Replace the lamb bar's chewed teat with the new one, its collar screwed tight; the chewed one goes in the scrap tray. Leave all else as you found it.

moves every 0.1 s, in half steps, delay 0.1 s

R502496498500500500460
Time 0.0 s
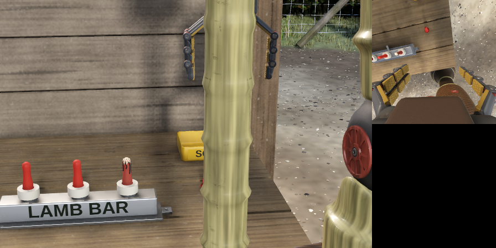C519 R522575534500600500600500495132e547460443

R492504499500514500460
R474516502500536500460
R454528503500560500500
R438536507500578500500
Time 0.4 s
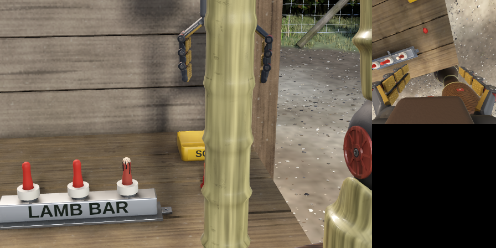C519 R518577535501600500598499479131e545461444

R432542507502588502460
R430544507502592502460
R430542507502592502460
R430542507500592502460
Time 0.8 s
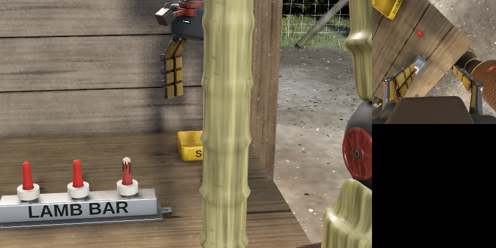C519 R504586537501600500567499426103e539465451

R430544507500592502461
R430544509500594502500
R430542509502594502500
R430542507502594500500
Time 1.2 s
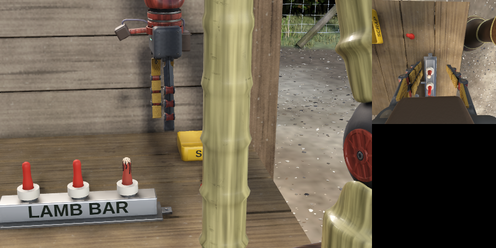C519 R489596539500600499508499400066e530472458

R432540507502590500500
R436538507502584502500
R448532506502572502500
R462522503500554502500
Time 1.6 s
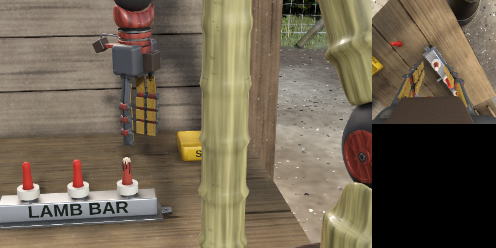C519 R476605542501600500450500414059e521480463

R480510501500532502500
R492500499
hold
hold
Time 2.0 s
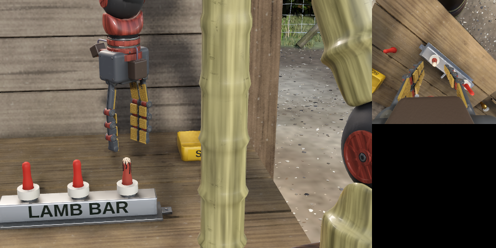C519 R471607542500600500434500425059e518483466

R502498498
hold
hold
R504494498
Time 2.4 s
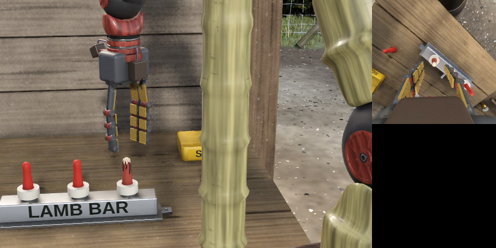C519 R471608542500600500434500425059e518483466

R506492496
hold
hold
hold
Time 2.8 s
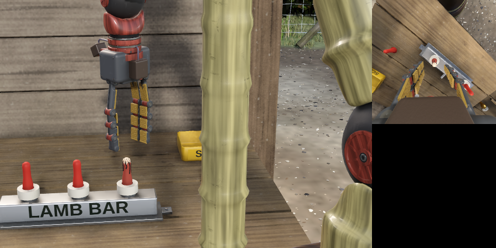C519 R472607542500600500434500425059e518483465

R500528498500506500495
R500560496500510500500
R500592494
R500596498
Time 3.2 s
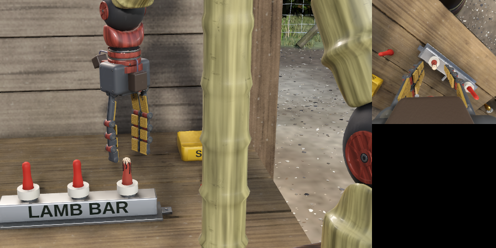C519 R472613542500600499431500427059e517486467

R502584496
R504558496
R502524498
hold
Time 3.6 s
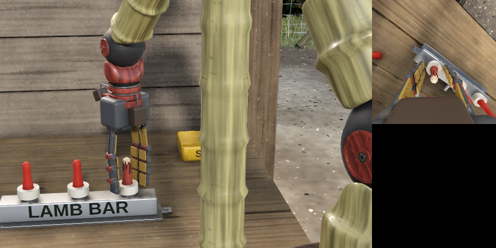C519 R471631542500600499431500428055e514494472

R502494498
hold
R502498498
R502498500502500500475
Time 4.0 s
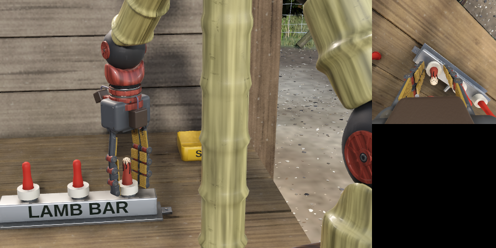C519 R471631542500600500431500428054e514495473

hold
hold
hold
hold
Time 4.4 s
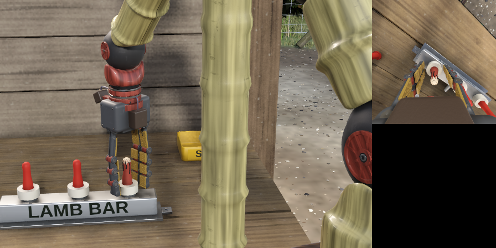C519 R471632542500600500431500428054e513495473

hold
hold
R502496498
hold
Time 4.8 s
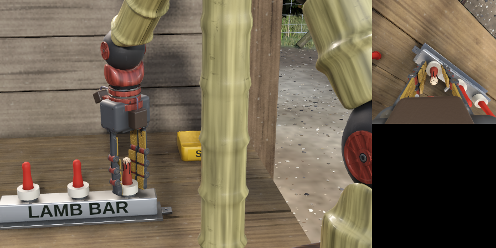C519 R471632542500600500431500428042e513495473

hold
hold
R502498498500498500500
R502500498500492500500
R502500498500482500500
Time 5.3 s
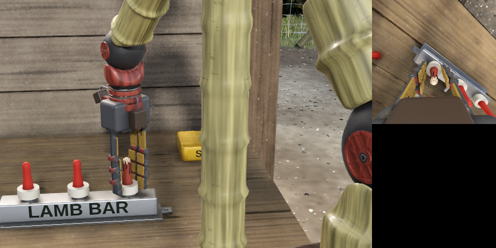C519 R471632542500600500431500428041e513495473

R502500498500474500500
R502500498500466500500
R502500498500456500500
R502500498500442500500
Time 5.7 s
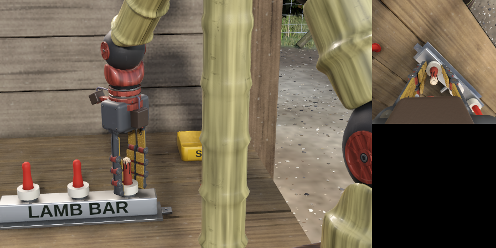C519 R471632542500600500444500417041e513495473

R502500498500424500500
R502498498500402500500
R502498498500388500500
R502498496500384500500
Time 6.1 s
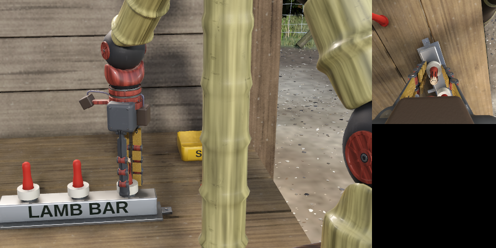C519 R471632542500600500491500400041e513495473

R502496496500384500500
R502496496500384500500
R502496494500382500500
R502496494500382500500
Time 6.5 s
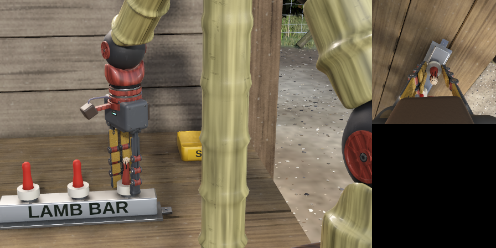C519 R471631542500600500566500425041e514495473

R502496494500384500500
R504496494498384500500
R503496492498384500500
R503496492500382500500
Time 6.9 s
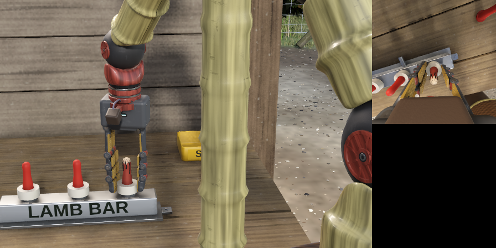C519 R471631542500600501600500496041e514495472

R503496492500382500500
R505496492498384500500
R506496494498384498500
R506496494498384498500
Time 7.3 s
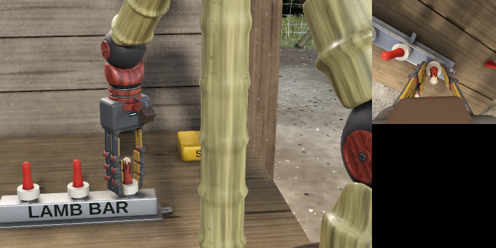C519 R471631542499600501572500570041e514494472

R506496494500384498500
R508496493500382498500
R508496493500382498500
R508496495500384498500
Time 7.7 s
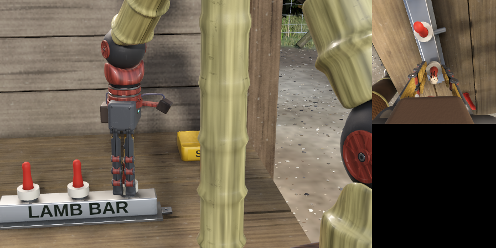C519 R470631542499600500499500600041e514494472

R508496495502384498500
R508496495502384498500
R506496498502382498500
R506496498502382500500
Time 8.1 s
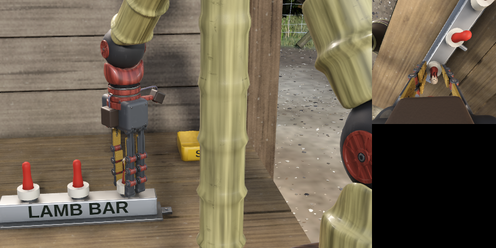C519 R471631542500600500427500568041e514495472

R506496498502384500500
R506496498502384500500
R506496498500408500500
R504496498500450500500
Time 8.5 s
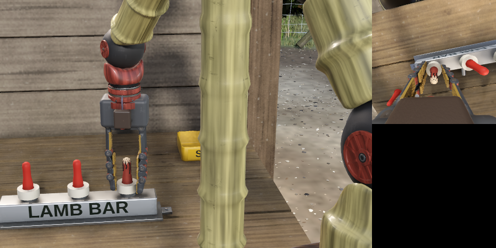C519 R471631542500600500400500494041e514495472

hold
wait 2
R504496498500500500510
R504496498500502500509
hold
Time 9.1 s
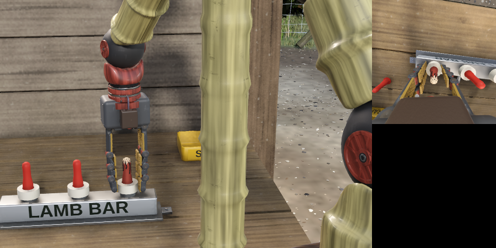C519 R471631542500600500404500472041e514495472

R504496498500504500500
R504496498500520500500
R502496498500542500500
R502496498502570500500
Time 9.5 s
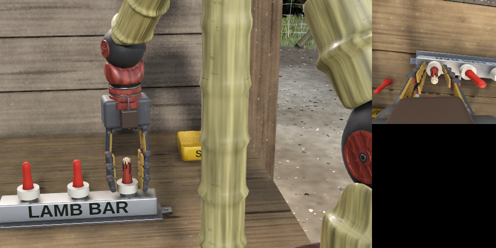C519 R471631542500600500403500477051e514495472

R502496498502592500500
R502496498500606500500
R502496498500608500500
R502496500500608500500
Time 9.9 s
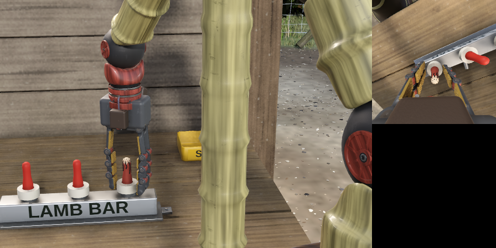C519 R471631542500600500406500535051e514495472

R502496498500608500500
R502496498500608500500
R502496498500608500500
R502496498500608500500
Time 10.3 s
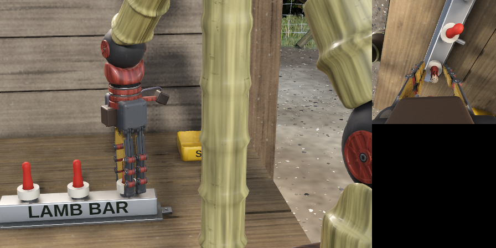C519 R471631542500600500456500590051e514495472

R502496498500608500500
R502496498500608500500
R502496498500606500500
R502496498500606500500
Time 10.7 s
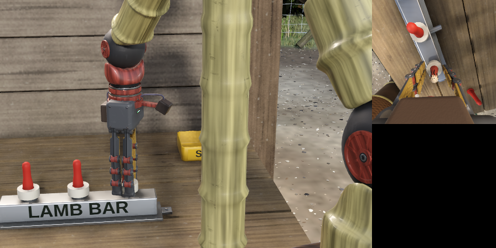C519 R471631542500600500530500595051e514495472

R502496498500608500500
R502496498500608500500
R502496498500608500500
R502496498500608500500
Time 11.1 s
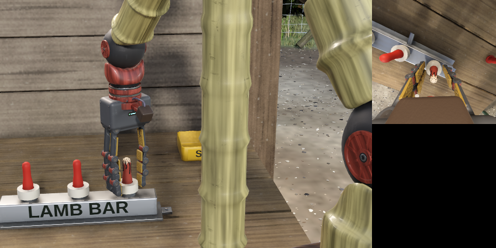C519 R471631542500600500587500549051e514495472

R502496498500608500500
R502496498500608500500
R502496498500608500500
R502496498500608500500
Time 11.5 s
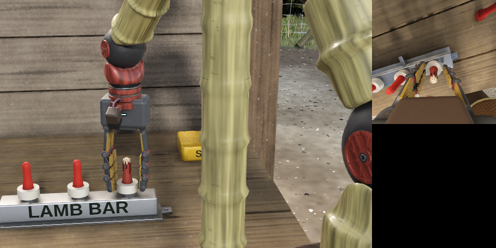C519 R471631542500600500597500476051e514495472

R502496498500602500484
R502496498500580500500
R502496498500554500500
R502496498500528500500
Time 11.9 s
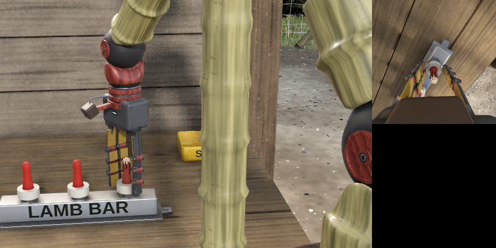C519 R471631542500600500560500420051e514495472

hold
hold
R502496496500496500500
R502496496500480500500
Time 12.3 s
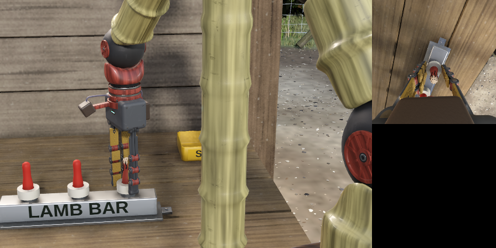C519 R471631542500600500549500413042e514495472

R502494496500458500500
R502494496500428500500
R502494496500404500500
R502494496500390502500
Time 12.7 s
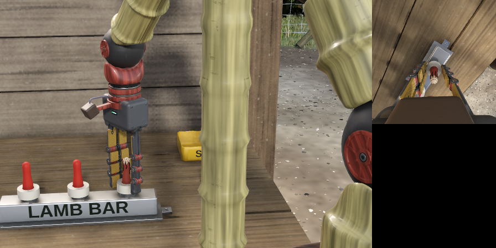C519 R471631542500600500571500430042e514495472

R502494496500388502500
R502494496500388500500
R502494496500388500500
R502494496500386502500
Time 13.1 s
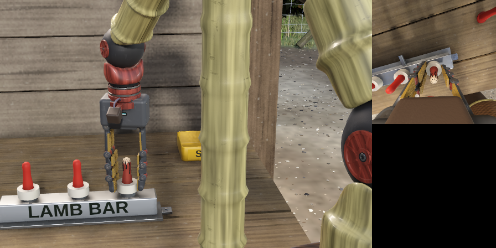C519 R471631542500600500600500498042e514495472

R502494496500386500500
R502494496500388500500
R504494496498388500500
R504494496500388500500
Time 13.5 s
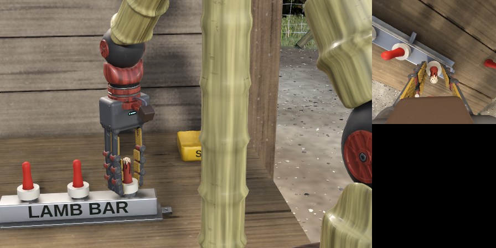C519 R471631542500600501578500562042e514495472

R504494496500386500500
R504494496500386500500
R504494496500388500500
R504494496500388500500
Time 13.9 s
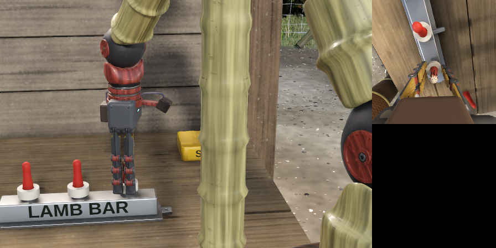C519 R471631542500600500512500599042e514494472

R504494496500388500500
R504494496500386500500
R504494498500386500500
R504494498500388500500
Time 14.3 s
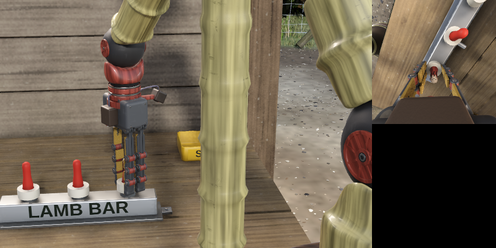C519 R471631542500600500431500572042e514495472

R504494498500388500500
R504494498500388500500
R504494498500394500500
R504496498500430500500
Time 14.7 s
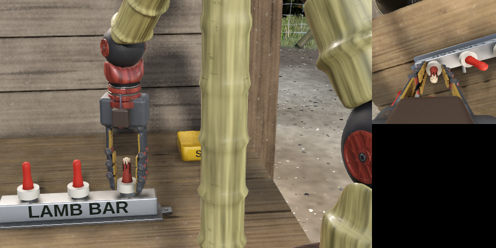C519 R471630542500600500400500503042e514495472

R504496498500470500500
hold
hold
R502496498500502500510
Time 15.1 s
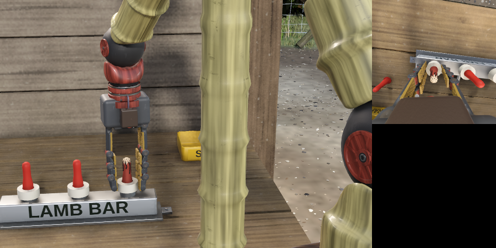C519 R471630542500600500404500472042e514495472

R502496498500502500509
hold
R504496498500504500500
R504496498500520500500
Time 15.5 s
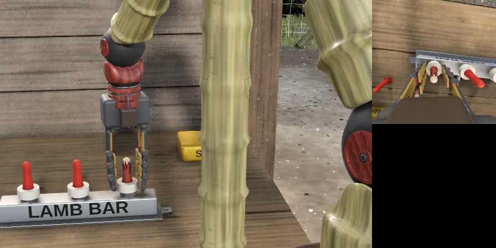C519 R471630542500600500404500473043e514495472

R502496498500542500500
R500496498502570500500
R500496498502592500500
R502494498500604500500
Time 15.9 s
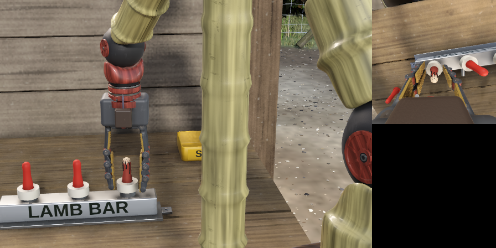C519 R471631542500600500400500508051e514495472

R504494498500608500500
R504496498500608500500
R502498498500608500500
R502496498500608500500
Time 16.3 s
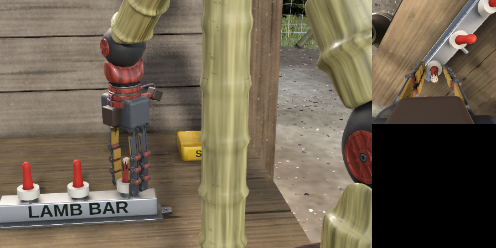C519 R471630542500600500433500574051e514495472

R502496498500608500500
R502496498500608500500
R502496498500608500500
R502496498500608500500
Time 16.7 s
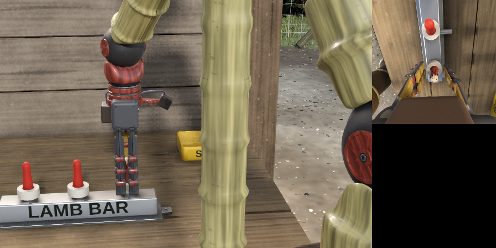C519 R471630542500600500493500600051e514495472

R502496498500608500500
R502496498500608500500
R502496498500608500500
R502496498500608500500
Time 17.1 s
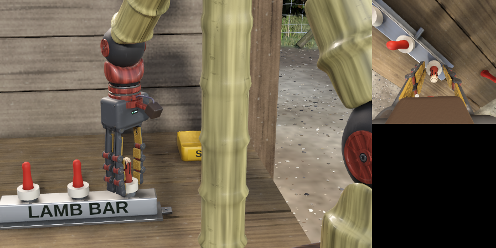C519 R471630542500600500570500571051e514495472

R502496498500606500500
R502496498500606500500
R502496498500608500500
R502496498500608500500
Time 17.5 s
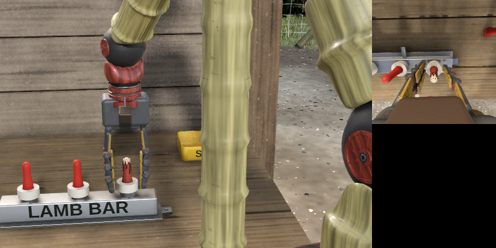C519 R471630542500600500600500504051e514495472

R502496498500608500500
R502496498500608500500
R502496496500604500484
R502496496500582500500
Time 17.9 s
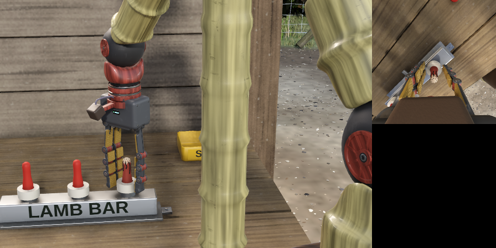C519 R471630542500600500576500434051e514495472

R502496498500554500500
R502494498500526500500
hold
R502496498
